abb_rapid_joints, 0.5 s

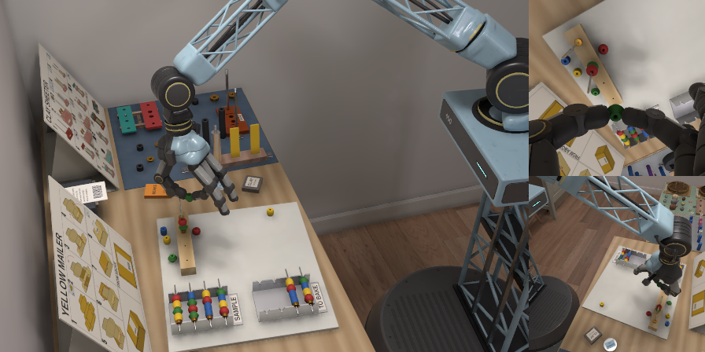R joints 24 55 36 82 -23 55 -139, 825 18 174, -6 18 -98, -89 44 13, 13, tips 0 -20 158, 30 97 175, 0 16 160, -30 98 175. Torso joints 585. Camera 841 1237 1228, -12 -76 -63, -99 16 0
MoveAbsJ [24.2,55.1,36.2,82.0,-23.0,54.9,-139.3], vmax, fine, tool0;
g_MoveTo 12.8;
Set_thumb [0.0,-20.4,158.0];
Set_index [30.3,96.8,175.4];
Set_middle [0.0,15.7,160.3];
Set_ring [-30.3,97.9,175.0];
Set_torso [585.1];

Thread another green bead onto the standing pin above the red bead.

MoveAbsJ [25.1,55.5,35.0,78.4,-21.0,55.9,-135.6], vmax, fine, tool0;
g_MoveTo 0.0;
Set_thumb [0.0,-16.8,156.5];
Set_index [30.3,94.0,176.0];
Set_middle [0.0,9.9,157.5];
Set_ring [-30.3,95.1,176.0];
